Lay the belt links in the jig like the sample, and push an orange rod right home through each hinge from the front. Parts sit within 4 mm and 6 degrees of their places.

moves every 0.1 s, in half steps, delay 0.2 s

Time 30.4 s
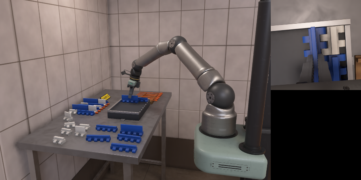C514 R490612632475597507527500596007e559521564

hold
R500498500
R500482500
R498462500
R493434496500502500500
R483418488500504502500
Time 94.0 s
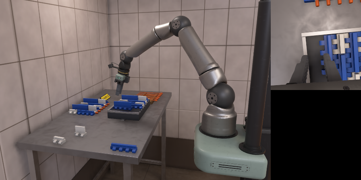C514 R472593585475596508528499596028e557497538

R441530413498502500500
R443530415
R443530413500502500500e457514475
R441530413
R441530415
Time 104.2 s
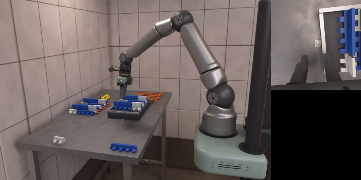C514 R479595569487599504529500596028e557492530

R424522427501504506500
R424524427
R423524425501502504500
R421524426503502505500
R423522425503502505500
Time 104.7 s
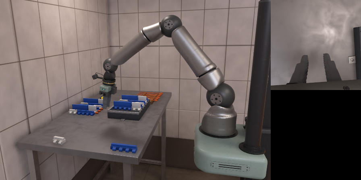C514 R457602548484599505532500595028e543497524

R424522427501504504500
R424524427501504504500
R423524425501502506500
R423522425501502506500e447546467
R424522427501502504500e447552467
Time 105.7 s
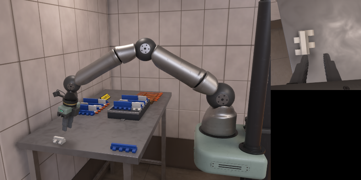C514 R417614509478597509536499593028e513521504

hold
R498500500
hold
hold
R497514503
R493528504498498500500
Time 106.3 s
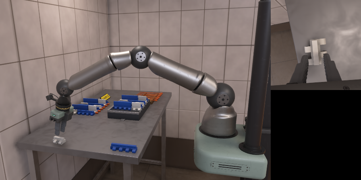C514 R409618505476597510537499593028e508529501

R493534504
R495526503
R496516501
R498508500
hold
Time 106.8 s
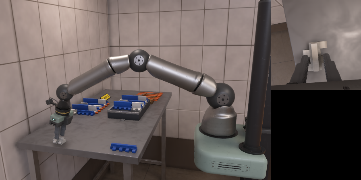C514 R407624506476597509536500593028e506534502

R500500500500500500472
hold
hold
hold
R500496500
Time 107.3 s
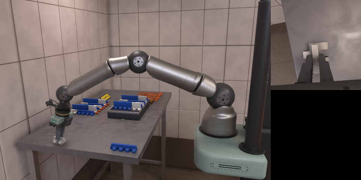C514 R407625506476597509536500593011e505534502

R503482503
R506464509
R521452530
R539450553500498500500
R553462570500496500500
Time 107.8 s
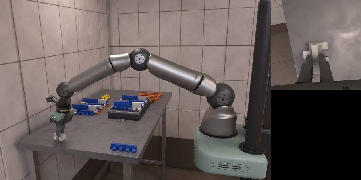C514 R408620508476597509536500593011e507532502

R559478577
R562490580500498500500
R562492580500498500500
R562494580500496500500
R562496580
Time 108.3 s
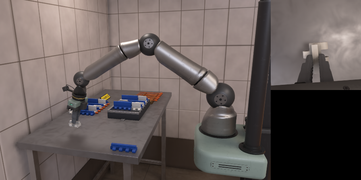C514 R424612528475596509534500594011e518516513

R562494582500498498500e542478550
R560494583500498498500e544480549
R562496580500498500500e543482545
R562494580500496500500
R560494581
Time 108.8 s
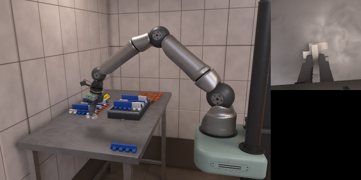C514 R441611551475597508532500595011e530509526

R560494583500498500500
R562494580500498500500
R562494580500498500500
R557498577500498500500
R553500570500496500500
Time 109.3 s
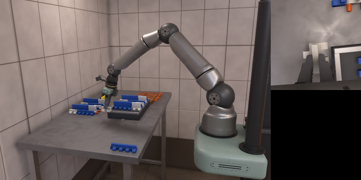C514 R458609574475597507529500596011e543505538

R541504554
R527508535
R512506516
R503502505
R500500500
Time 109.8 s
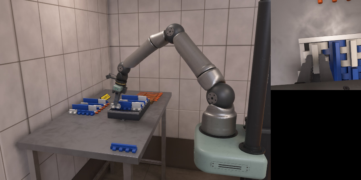C514 R469610589475596507527501596011e551506546

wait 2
R500504500501500498500
R500508500
R498514499
R500516500
R500518500
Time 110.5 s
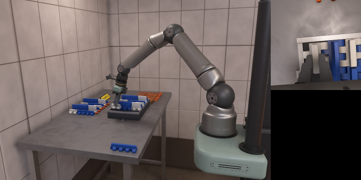C514 R470611589476597507527500596011e550506546

R500516500
hold
R500502500
hold
hold
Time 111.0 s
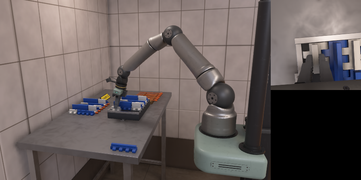C514 R469615589476597507527500596011e549508547

R500500500500500500517
hold
hold
hold
R500492498
R502476491
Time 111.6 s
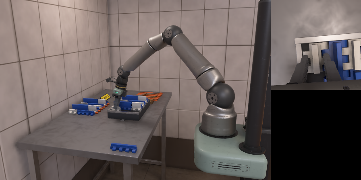C514 R469615589476597507527500596028e549508547

R505466468
R512468436
R516480410
R518494401
R518504399
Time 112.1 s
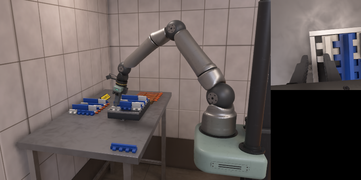C514 R471608578475597507527499596028e551502541

R518508399
R518508399
R518510399
R518510399
R518508399500498500500
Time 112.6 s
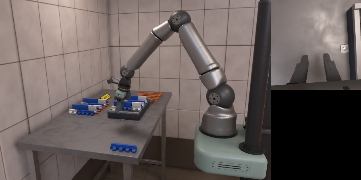C514 R476610550475597508527499596028e553492526

R518508399
R517510397
R518510399
R518508399
R518508399
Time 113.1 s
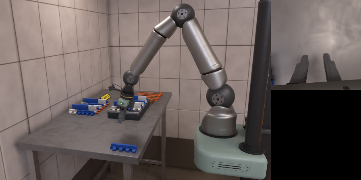C514 R481612522475597508526499596028e554487510

R518510399e500494457
R518510401e498498457
R516512408e497500451
R513514421498500500500e494502456
R510514444
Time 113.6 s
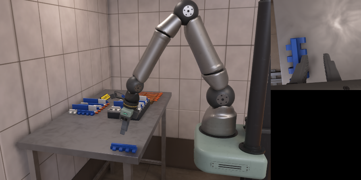C514 R486615494475597508526499596028e554485496

R507512470
hold
R500502498
hold
hold
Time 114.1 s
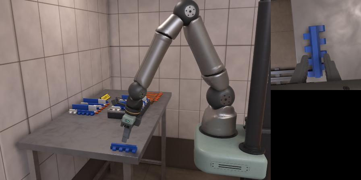C514 R488618484475597507526500596028e552485488

R496514501500498500500
R492530502
R490532502
R493526504
R497516503
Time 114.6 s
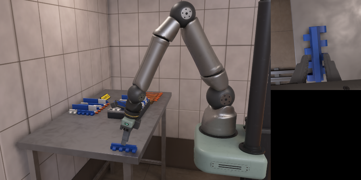C514 R487622484475597507526500597028e549487487

R498508500
hold
hold
R500500500500500500472
hold
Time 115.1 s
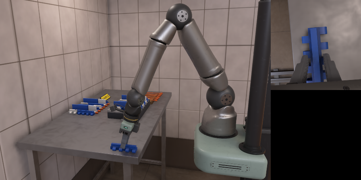C514 R486625484475597507526500597028e545489485

hold
hold
R500496502
R500482508
R501468520
R501462551
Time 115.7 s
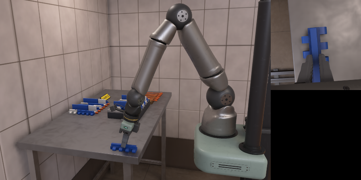C514 R486625484475597507525500597011e545489486

R504464581
R506474599
R505484603
R504488606
R506488605
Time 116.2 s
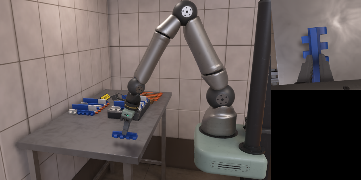C514 R487616501475597506525500597011e554485498

R506490605
R506490605
R506490605500502500500
R506490605
R504490606
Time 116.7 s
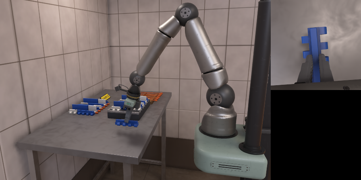C514 R489613530475597506525500597011e559486515

R506490605
R506490605
R505490603
R504492600e515522554
R505496591e512524551
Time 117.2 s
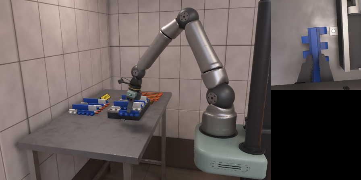C514 R490610560475597506526500597011e563490530

R504502573e507522537
R503506547e502516526
R501504522e499508513
Re499502502
hold
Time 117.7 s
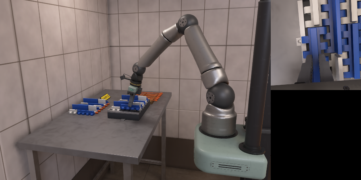C514 R491610582475597506526500597011e566496542

R500498500
hold
R498502500502502500500
R498506499
R498512499
R500516500
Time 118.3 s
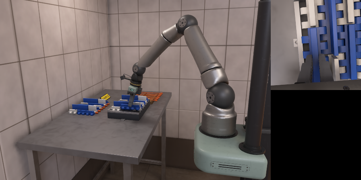C514 R491611583475597507527500596011e565496542

R498518500
R500516500
hold
hold
R500500500
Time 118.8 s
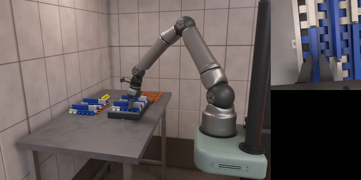C514 R491615583475597508527499596011e563498543

hold
R500500500500500500517
hold
hold
hold
R500496500
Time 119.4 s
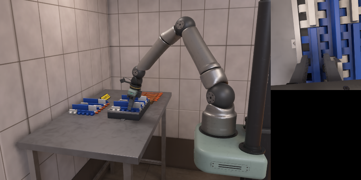C514 R491615582475597508527499596028e563498544

R500482500
R503462505500500502500
R515440519501500504500
R527428537501500506500
R544446556502500510500
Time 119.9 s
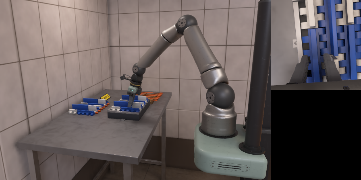C514 R492609583474596508527499596028e565496542

R556474573503502514500
R560498583504502516500
R562512582504500516497
R562516582504500516500
R562516582506502515500
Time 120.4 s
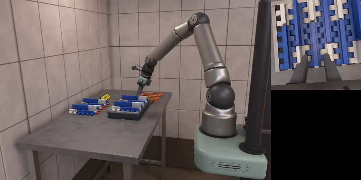C514 R505600602464593511528500596027e580494544

R560516583506502515500e570540547
R560516581503502514500e575546548
R562516582504502516500e574550545
R562516580506500515500e571554539
R562518580506500515500
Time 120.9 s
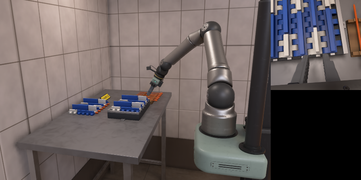C514 R523604625451586515529500596025e599504557

R557522577505502513500
R551532568503502512500
R544542558503502512500
R529544538
R514538517503500503500
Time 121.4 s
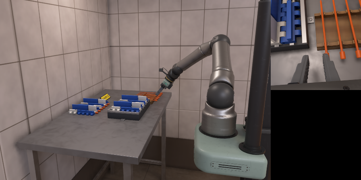C514 R538611645441578518530500595025e616520568

R501522506
hold
hold
hold
R490512502
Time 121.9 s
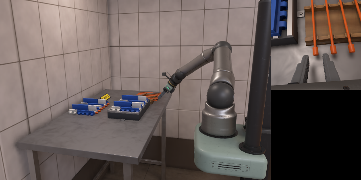C514 R541618649439576519530500595025e621529572

R481524504
R479526505498502499500
R483522506
R488514503
R496506501
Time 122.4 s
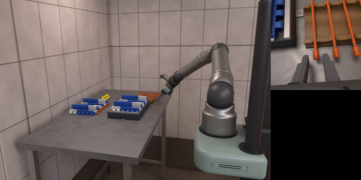C514 R538623650439577519531501595025e618532574

hold
R500500500500500500475
hold
hold
hold
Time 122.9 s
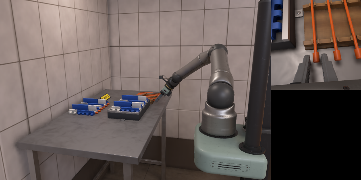C514 R536624651439577519531500595012e616533575

R502498500
R513486495
R527468492
R544444486
R557428481
R564424467
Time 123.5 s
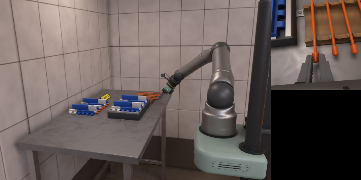C514 R541619649439577519531500595012e619530573

R561430451496498501500
R549450427494498501500
R534474408493498504500
R517498397491498504500
R504514392489498505500
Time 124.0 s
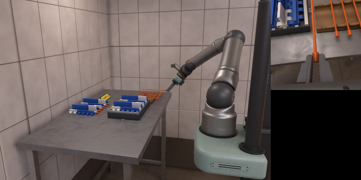C514 R556602635439577517530503595012e631515557

R498522392488498503500
R500522391488498503500
R500522391489498505500
R500522391489498505500
R498524392488498503500
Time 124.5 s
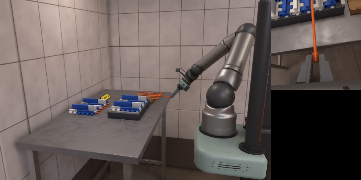C514 R558606605436576509529513595012e639507543

R496524394488498503500
R496528400490498502500
R492532412490498502500
R486534440492498502500
R487532468496498501500
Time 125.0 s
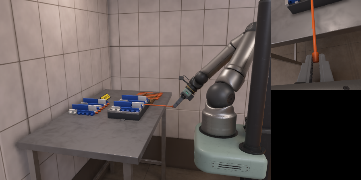C514 R557613576434575501528523593012e646506535

R491520488
hold
hold
hold
hold
R493500504
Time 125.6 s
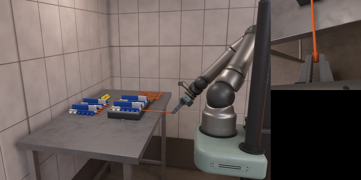C514 R554618569433574498526526593012e647510538

R487500507
R481500506
R477500505500500502500
R463500510504500501500
R452500515508500498500
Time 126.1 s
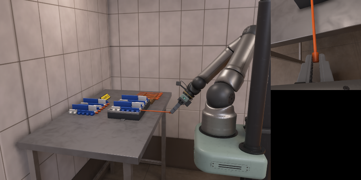C514 R551618570433574498526526593012e646510540

R442500517509500496500
R439500518512500497500
R435498519514500497500
R435498519514500497500
R434500517513500495500
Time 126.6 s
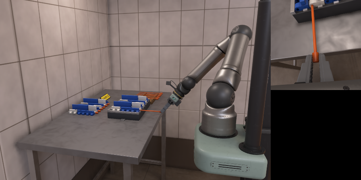C514 R538619574434575503526519595012e635509549

R437500519513500495500
R435498519514500497500
R439498518514500497500
R450500514510500498500
R461500511506500499500
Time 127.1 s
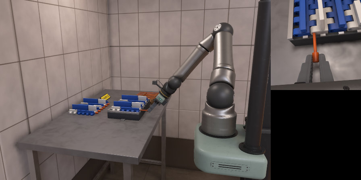C514 R518618580438577514527504596012e614506556

R473500508
R481500504
R490500502
hold
hold
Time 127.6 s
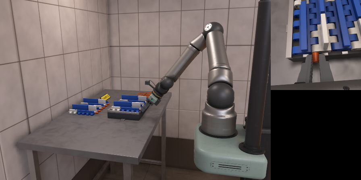C514 R509618582438577517527500596012e603505558

R500500500500500500513
hold
hold
hold
R500496500
R509484502
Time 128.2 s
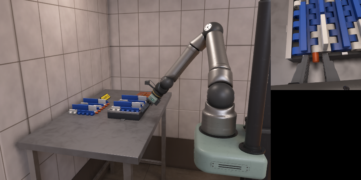C514 R509618583438577517527500596025e602505558

R521470510
R537466537500502500500
R546468567
R546482586
R542496595
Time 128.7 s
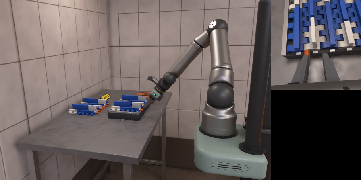C514 R515612588439577517527500596025e607501554

R541502597500502500500
R541504597
R539506598e513532528
R537506598500502500500e506534527
R537504596e507536529
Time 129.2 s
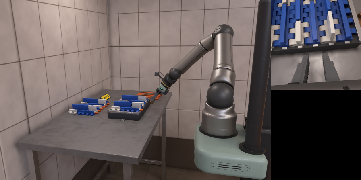C514 R527611615439577518528500596025e615508558

R541504597e505540530
R541506597502502501500
R537506596
R535510590500502500500
R531518581
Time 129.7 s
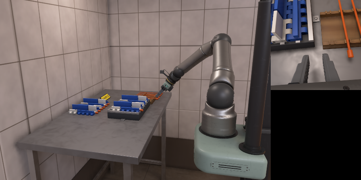C514 R538613642438577519529500596025e617519566

R524524558500502500500
R514526536
R506516515502502500500
R501506504
hold
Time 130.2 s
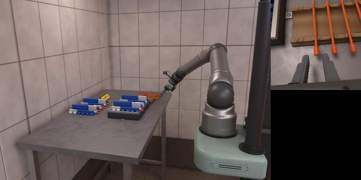C514 R544618659439577519530501595025e616532575

hold
R490510502
R481522504
R479526505
R482522504
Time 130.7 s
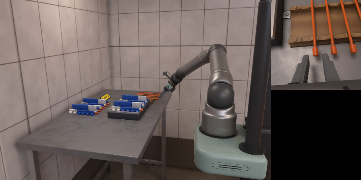C514 R543620659439577520530500595025e615533575

R489512505
R497506503
R500502500
R500500500500500500476
R500500500
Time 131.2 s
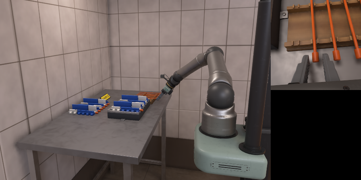C514 R540624660439577520530500595025e612537577

hold
hold
R502500500
R517494494
R538486487
R565474479
